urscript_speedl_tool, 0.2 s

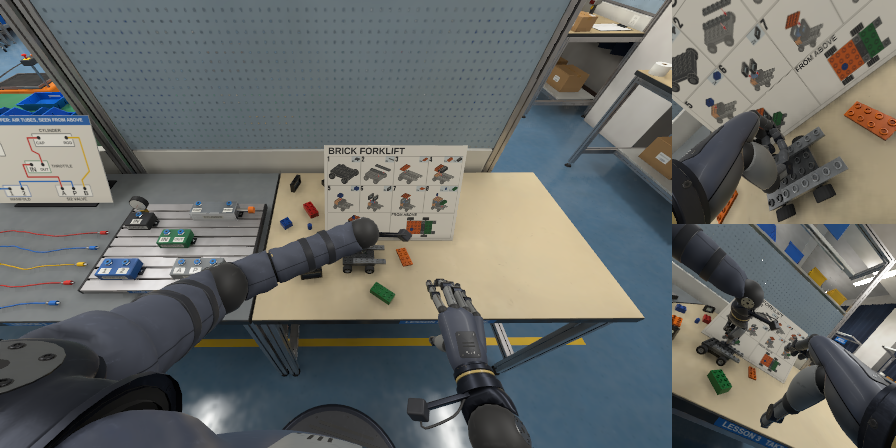R 203 542 219, 0 77 64, 0 -64 77, 96, tips 15 -12 123, 21 106 124, 4 106 125, -13 107 122, -28 104 102. L 81 667 478, 0 100 0, -4 0 -100, 0, tips 18 -40 106, 20 -51 107, 7 -44 71, -10 -40 63, -21 -39 57. Base. Head 15 50. Camera 1508, 0 76 65, 100 0 0

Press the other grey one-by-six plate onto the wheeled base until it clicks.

speedl(in_tool([0.000, 0.000, 0.000, 0.00, 0.00, 0.00]), a=5) # right
rq_move(0) # right
set_thumb([0.000, 0.000, 0.000]) # right
set_index([0.000, 0.000, 0.000]) # right
set_middle([0.000, 0.000, 0.000]) # right
set_ring([0.000, 0.000, 0.000]) # right
set_little([0.000, 0.000, 0.000]) # right
speedl(in_tool([0.001, -0.002, 0.031, 0.00, 0.00, 0.00]), a=5) # left
rq_move(255) # left
set_thumb([-0.002, -0.014, -0.005]) # left
set_index([-0.001, 0.014, -0.005]) # left
set_middle([0.000, 0.000, -0.006]) # left
set_ring([0.000, -0.005, -0.001]) # left
set_little([-0.001, -0.005, -0.004]) # left
set_base([0.000, 0.000, 0.00])
set_head([0.00, 0.00])
